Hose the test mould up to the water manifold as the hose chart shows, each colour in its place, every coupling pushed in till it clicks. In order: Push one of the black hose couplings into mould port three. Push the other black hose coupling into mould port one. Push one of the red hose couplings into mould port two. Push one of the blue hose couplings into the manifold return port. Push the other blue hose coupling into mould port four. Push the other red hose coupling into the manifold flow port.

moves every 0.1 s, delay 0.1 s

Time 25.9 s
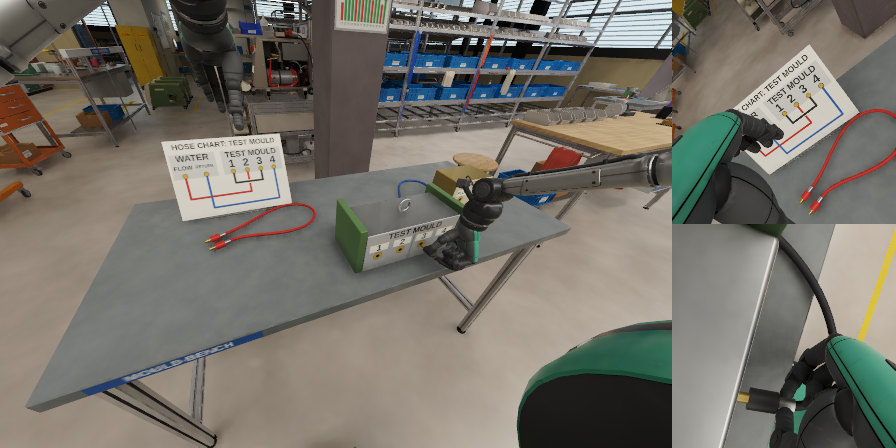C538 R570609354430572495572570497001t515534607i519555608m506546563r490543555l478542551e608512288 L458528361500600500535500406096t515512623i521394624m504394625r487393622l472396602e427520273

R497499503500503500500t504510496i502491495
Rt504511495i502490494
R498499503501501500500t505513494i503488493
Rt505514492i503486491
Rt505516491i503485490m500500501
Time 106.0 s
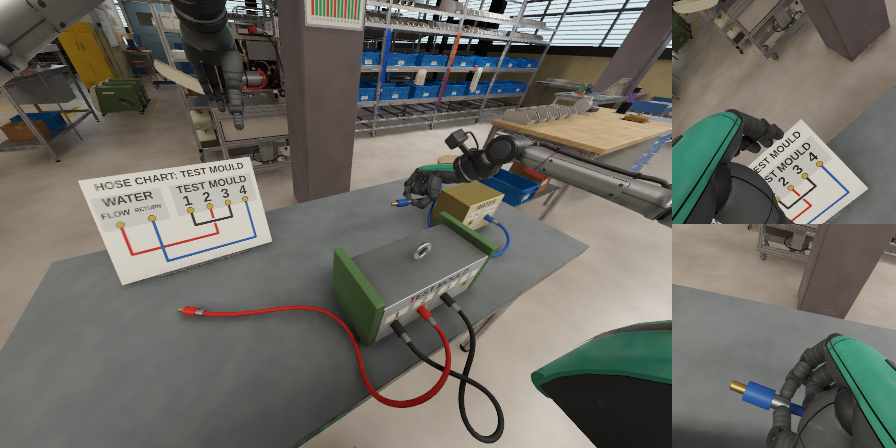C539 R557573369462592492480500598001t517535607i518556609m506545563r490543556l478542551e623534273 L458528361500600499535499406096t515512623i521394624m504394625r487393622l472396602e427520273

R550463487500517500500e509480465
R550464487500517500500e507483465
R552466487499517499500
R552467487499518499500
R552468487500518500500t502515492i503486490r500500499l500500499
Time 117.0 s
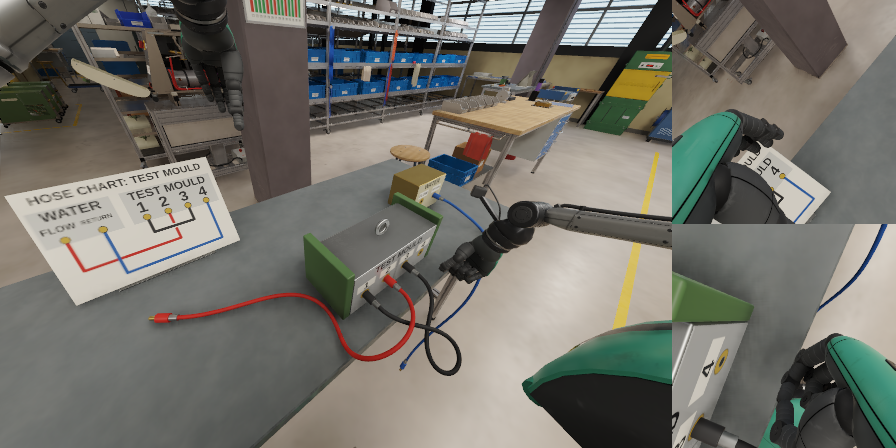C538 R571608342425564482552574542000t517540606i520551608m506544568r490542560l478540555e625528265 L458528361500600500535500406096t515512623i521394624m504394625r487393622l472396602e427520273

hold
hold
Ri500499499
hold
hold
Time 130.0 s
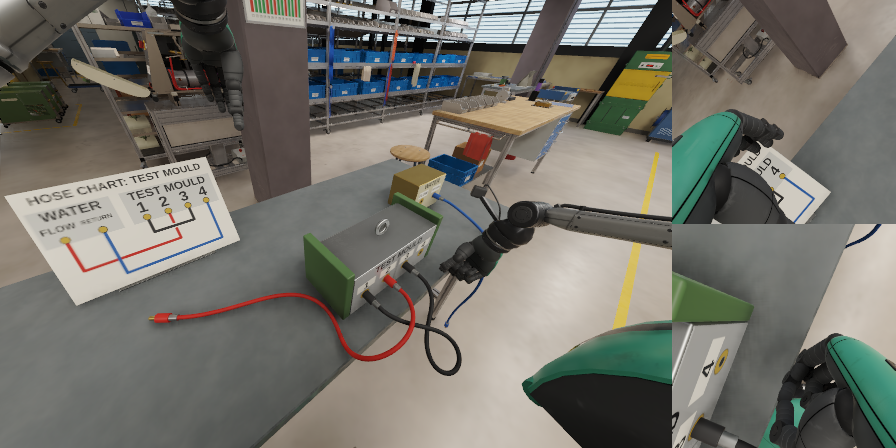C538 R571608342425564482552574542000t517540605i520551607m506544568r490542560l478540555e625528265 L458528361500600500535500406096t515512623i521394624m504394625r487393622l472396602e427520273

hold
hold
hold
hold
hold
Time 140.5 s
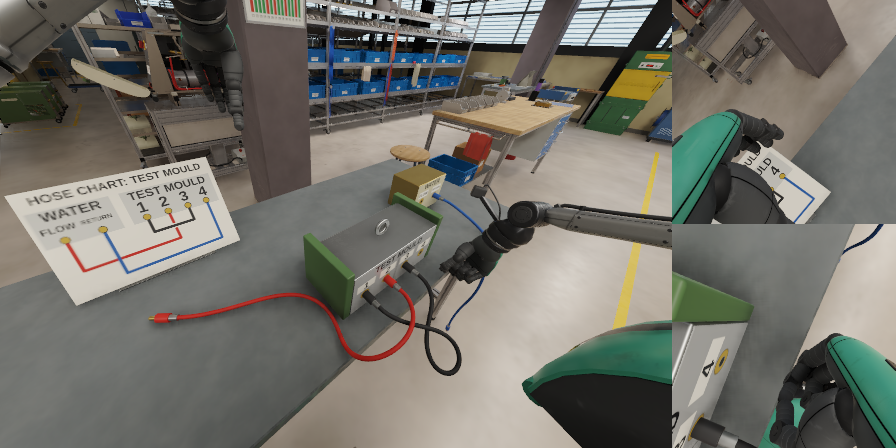C538 R571608342425564482552574542000t517540605i519551607m506544568r490542560l478540555e625528265 L458528361500600500535500406096t515512623i521394624m504394625r487393622l472396602e427520273

hold
hold
hold
hold
hold
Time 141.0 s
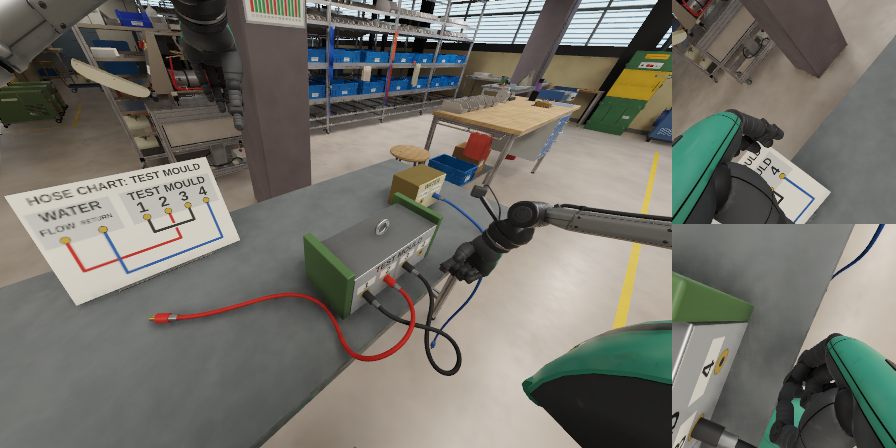C538 R571608342425564482552574542000t517540605i519551607m506544568r490542560l478540555e625528265 L458528361500600500535500406096t515512623i521394624m504394625r487393622l472396602e427520273

hold
hold
hold
hold
hold
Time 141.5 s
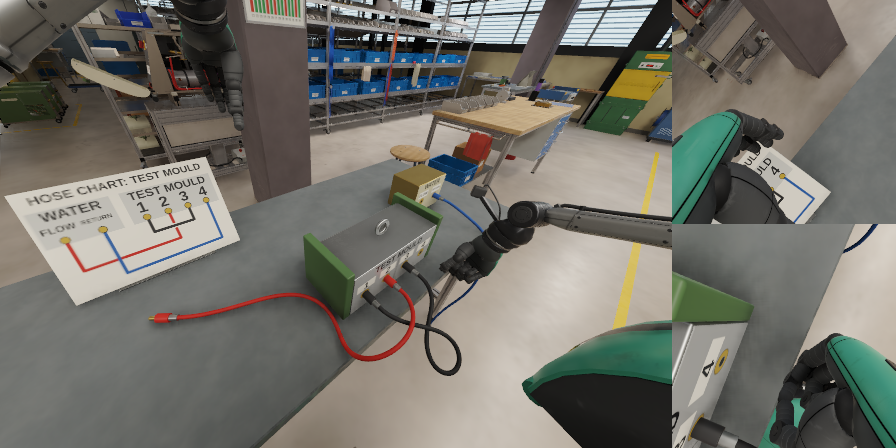C538 R571608342425564482552574542000t517540605i519551607m506544568r490542560l478540555e625528265 L458528361500600500535500406096t515512623i521394624m504394625r487393622l472396602e427520273

hold
hold
hold
hold
hold
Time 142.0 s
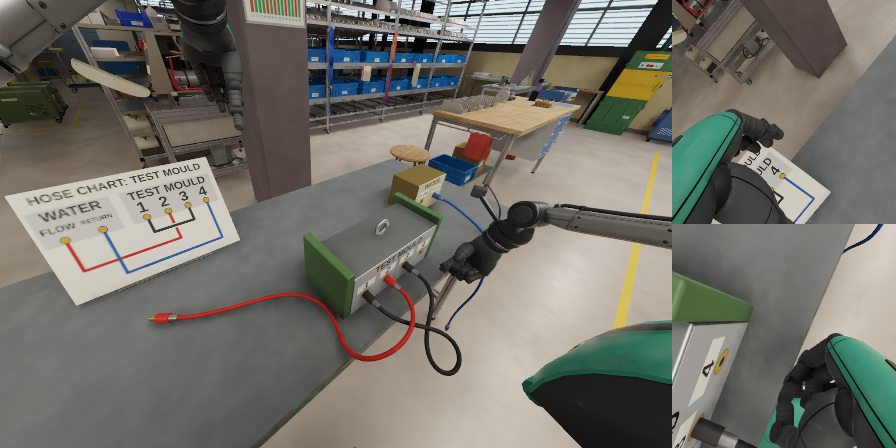C538 R571608342425564482552574542000t517540605i519551607m506544568r490542560l478540555e625528265 L458528361500600500535500406096t515512623i521394624m504394625r487393622l472396602e427520273

hold
hold
hold
hold
hold
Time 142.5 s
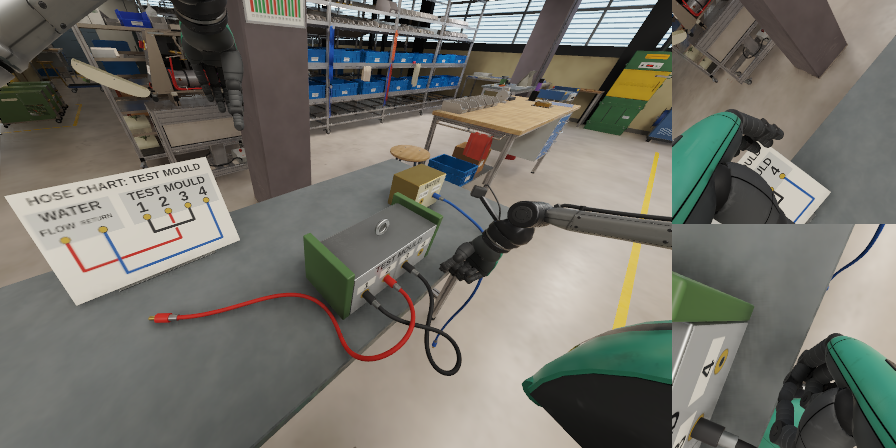C538 R571608342425564482552574542000t517540605i519551607m506544568r490542560l478540555e625528265 L458528361500600500535500406096t515512623i521394624m504394625r487393622l472396602e427520273

hold
hold
hold
hold
hold
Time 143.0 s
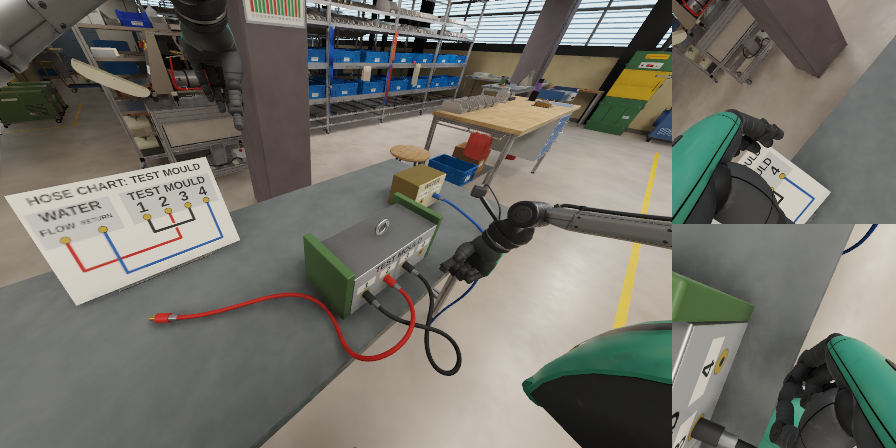C538 R571608342425564482552574542000t517540605i519551607m506544568r490542560l478540555e625528265 L458528361500600500535500406096t515512623i521394624m504394625r487393622l472396602e427520273

hold
hold
hold
hold
hold
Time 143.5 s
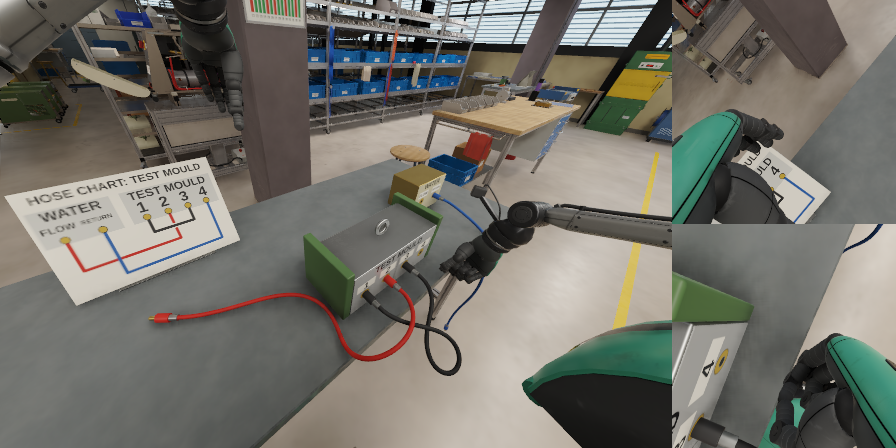C538 R571608342425564482552574542000t517540605i519551607m506544568r490542560l478540555e625528265 L458528361500600500535500406096t515512623i521394624m504394625r487393622l472396602e427520273

hold
hold
hold
hold
hold
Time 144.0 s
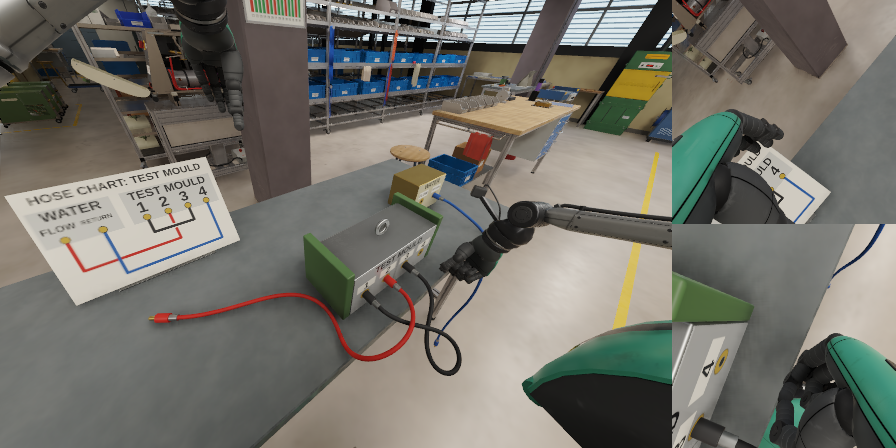C538 R571608342425564482552574542000t517540605i519551607m506544568r490542560l478540555e625528265 L458528361500600500535500406096t515512623i521394624m504394625r487393622l472396602e427520273

hold
hold
hold
hold
hold
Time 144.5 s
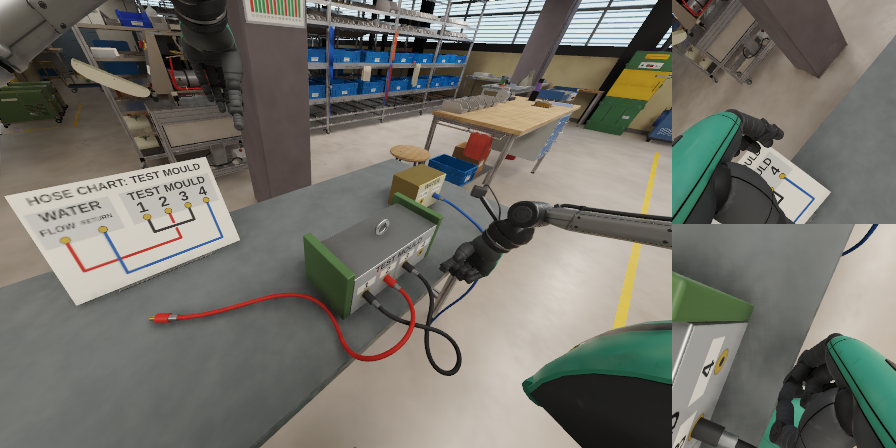C538 R571608342425564482552574542000t517540605i519551607m506544568r490542560l478540555e625528265 L458528361500600500535500406096t515512623i521394624m504394625r487393622l472396602e427520273

hold
hold
hold
hold
hold
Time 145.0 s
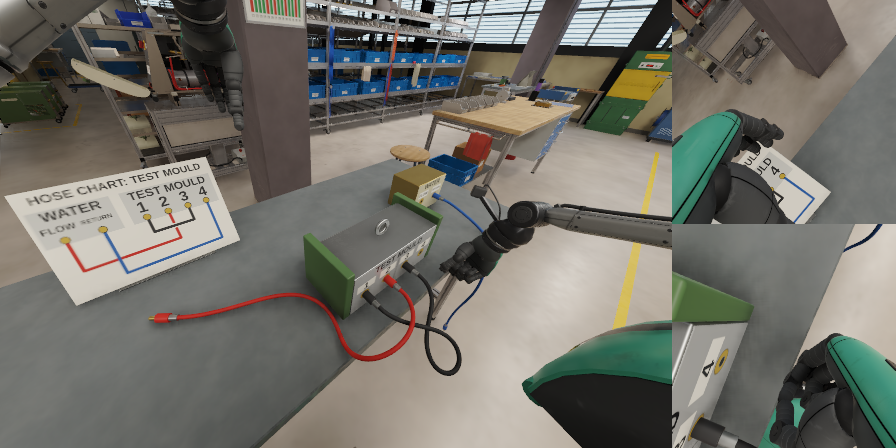C538 R571608342425564482552574542000t517540605i519551607m506544568r490542560l478540555e625528265 L458528361500600500535500406096t515512623i521394624m504394625r487393622l472396602e427520273

hold
hold
hold
hold
hold
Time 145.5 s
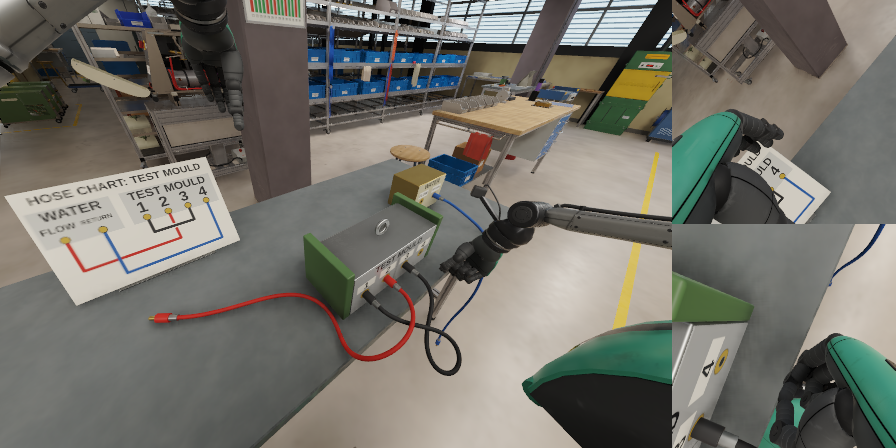C538 R571608342425564482552574542000t517540605i519551607m506544568r490542560l478540555e625528265 L458528361500600500535500406096t515512623i521394624m504394625r487393622l472396602e427520273

hold
hold
hold
hold
hold
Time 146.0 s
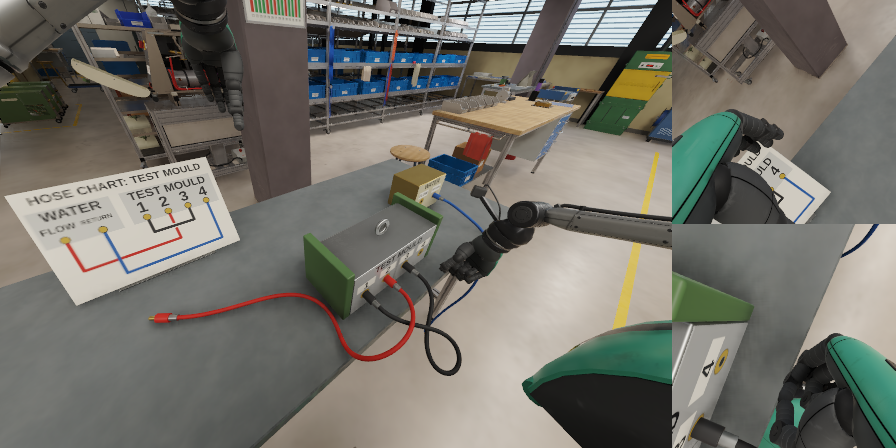C538 R571608342425564482552574542000t517540605i519551607m506544568r490542560l478540555e625528265 L458528361500600500535500406096t515512623i521394624m504394625r487393622l472396602e427520273

hold
hold
hold
hold
hold
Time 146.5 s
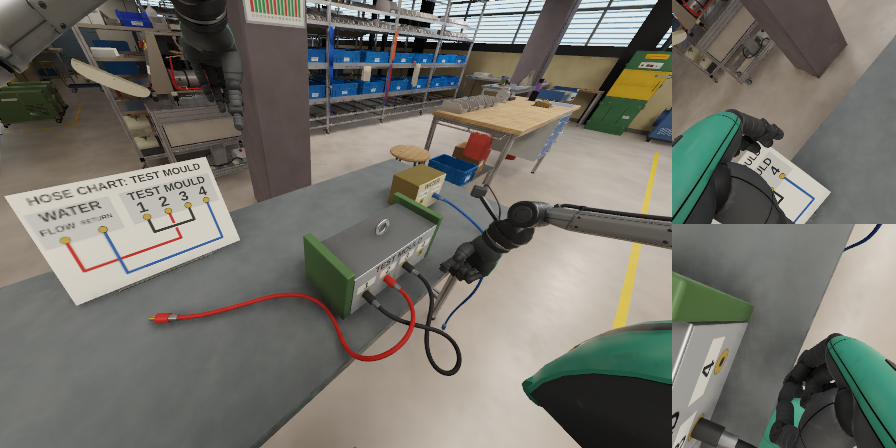C538 R571608342425564482552574542000t517540605i519551607m506544568r490542560l478540555e625528265 L458528361500600500535500406096t515512623i521394624m504394625r487393622l472396602e427520273

hold
hold
hold
hold
hold
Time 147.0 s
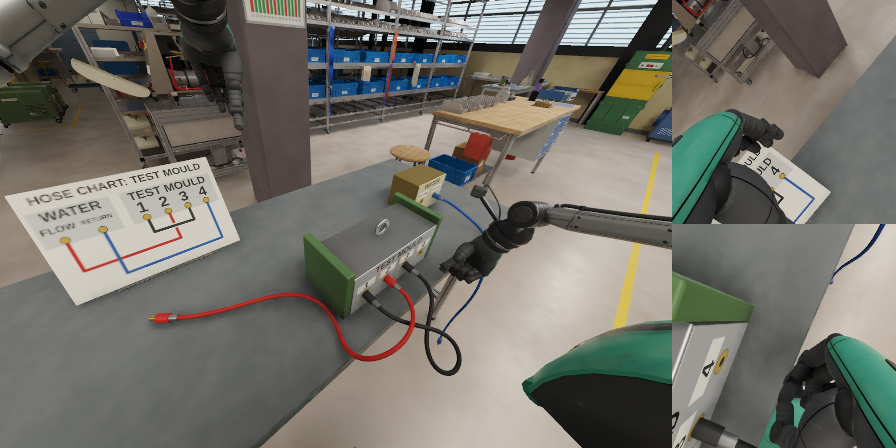C538 R571608342425564482552574542000t517540605i519551607m506544568r490542560l478540555e625528265 L458528361500600500535500406096t515512623i521394624m504394625r487393622l472396602e427520273

hold
hold
hold
hold
hold
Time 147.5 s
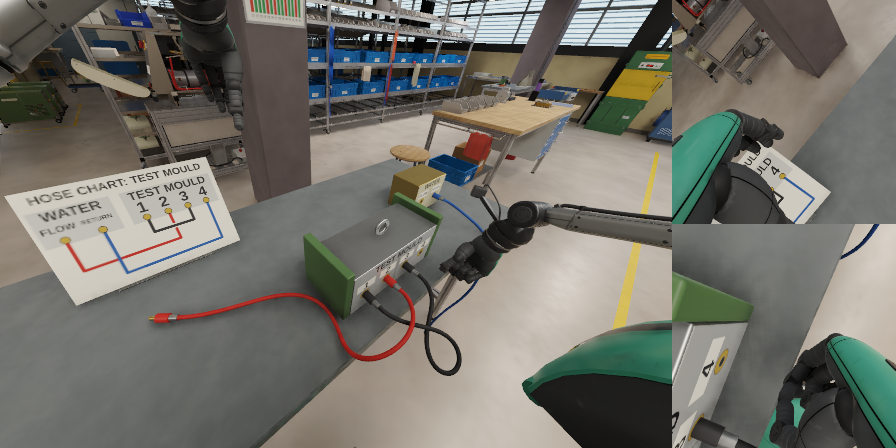C538 R571608342425564482552574542000t517540605i519551607m506544568r490542560l478540555e625528265 L458528361500600500535500406096t515512623i521394624m504394625r487393622l472396602e427520273

hold
hold
hold
hold
hold
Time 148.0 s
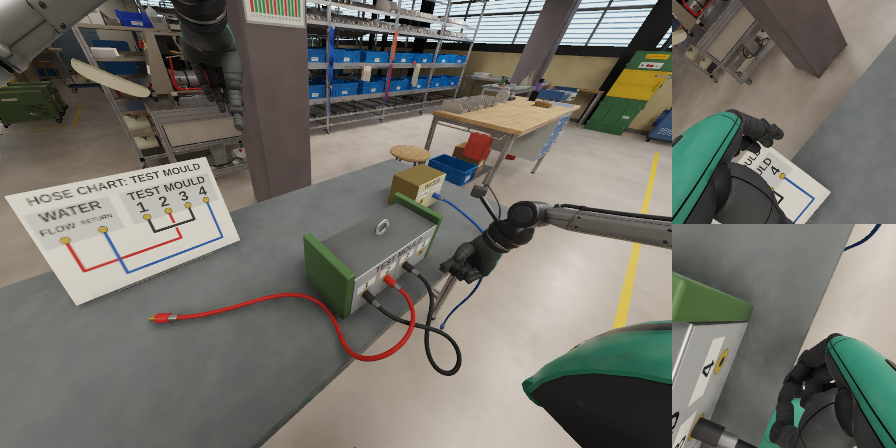C538 R571608342425564482552574542000t517540605i519551607m506544568r490542560l478540555e625528265 L458528361500600500535500406096t515512623i521394624m504394625r487393622l472396602e427520273

hold
hold
hold
hold
hold
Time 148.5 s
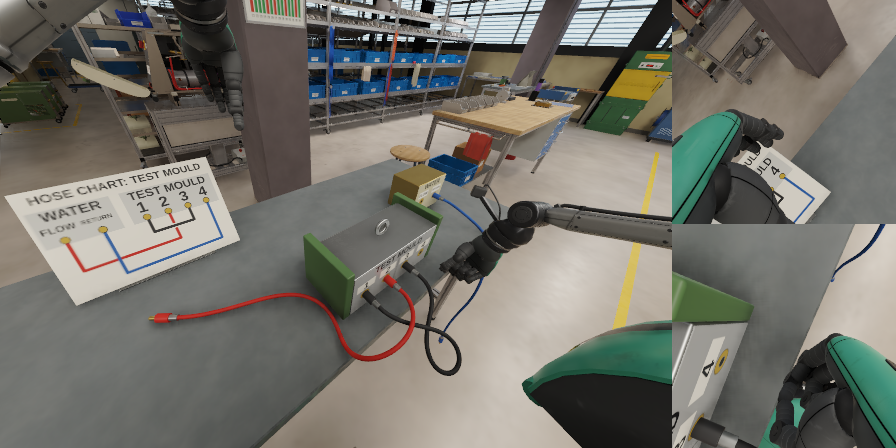C538 R571608342425564482552574542000t517540605i519551607m506544568r490542560l478540555e625528265 L458528361500600500535500406096t515512623i521394624m504394625r487393622l472396602e427520273

hold
hold
hold
hold
hold
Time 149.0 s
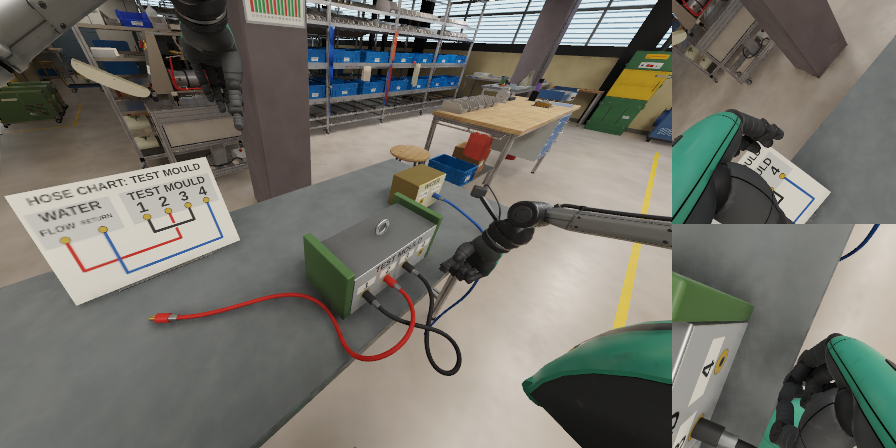C538 R571608342425564482552574542000t517540605i519551607m506544568r490542560l478540555e625528265 L458528361500600500535500406096t515512623i521394624m504394625r487393622l472396602e427520273

hold
hold
hold
hold
hold
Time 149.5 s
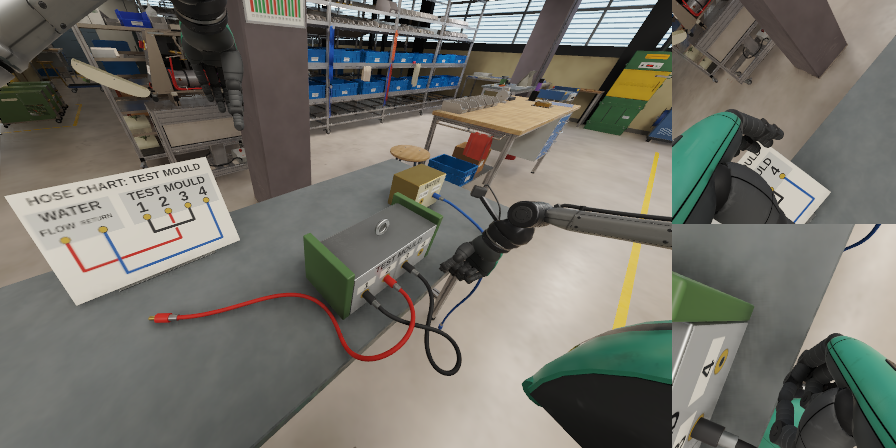C538 R571608342425564482552574542000t517540605i519551607m506544568r490542560l478540555e625528265 L458528361500600500535500406096t515512623i521394624m504394625r487393622l472396602e427520273

hold
hold
hold
hold
hold
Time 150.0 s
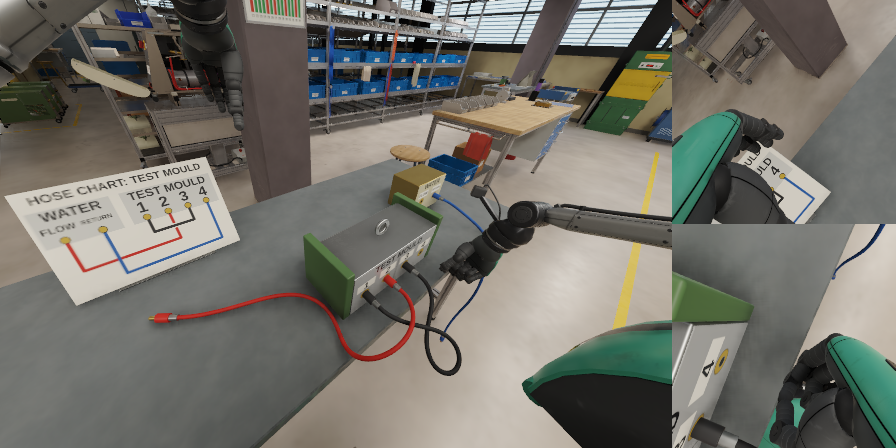C538 R571608342425564482552574542000t517540605i519551607m506544568r490542560l478540555e625528265 L458528361500600500535500406096t515512623i521394624m504394625r487393622l472396602e427520273

hold
hold
hold
hold
hold
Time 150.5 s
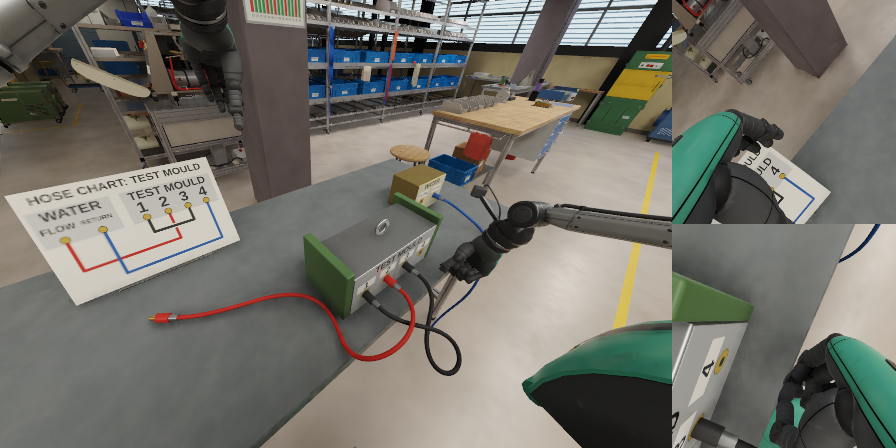C538 R571608342425564482552574542000t517540605i519551607m506544568r490542560l478540555e625528265 L458528361500600500535500406096t515512623i521394624m504394625r487393622l472396602e427520273

hold
hold
hold
hold
hold
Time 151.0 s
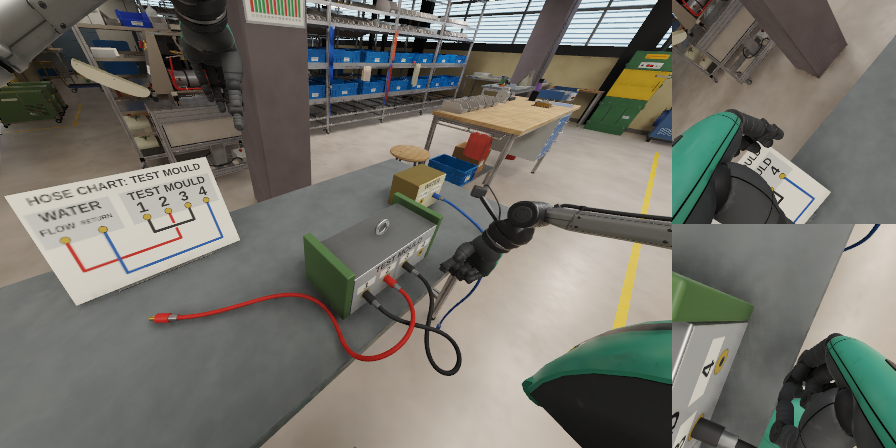C538 R571608342425564482552574542000t517540605i519551607m506544568r490542560l478540555e625528265 L458528361500600500535500406096t515512623i521394624m504394625r487393622l472396602e427520273

hold
hold
hold
hold
hold
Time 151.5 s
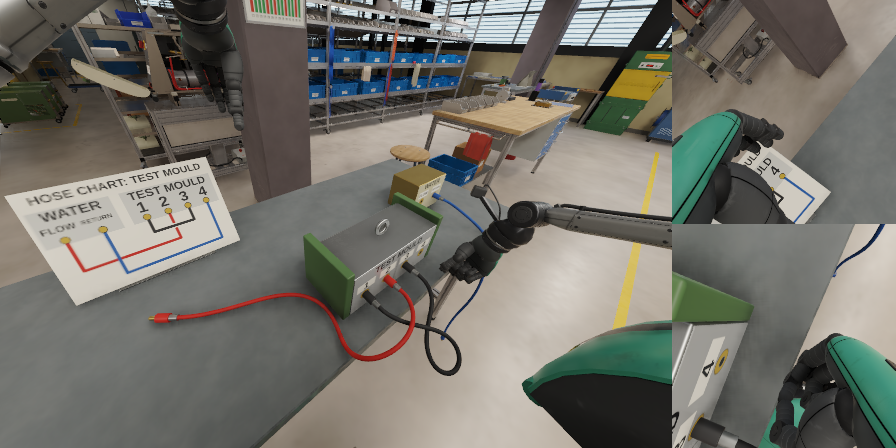C538 R571608342425564482552574542000t517540605i519551607m506544568r490542560l478540555e625528265 L458528361500600500535500406096t515512623i521394624m504394625r487393622l472396602e427520273

hold
hold
hold
hold
hold
